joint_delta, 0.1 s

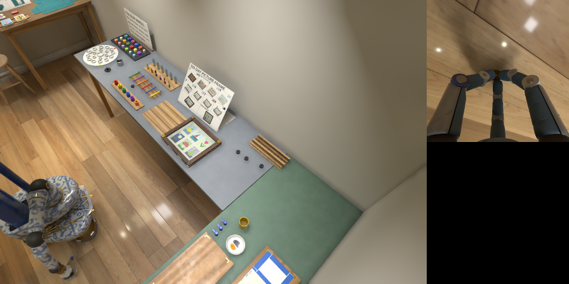R joints 109 90 -5 79 24 13 -51, -105 -405 40, 0 0 -100, 17 -99 0, 9, tips 0 -14 146, 10 5 146, -11 6 146. Torso joints 75. Base. Camera 596 -1276 2186, 33 49 -81, 83 -56 0

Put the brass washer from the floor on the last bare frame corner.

R500455500545497502500491t500512494i484491489m516491490 B500500500
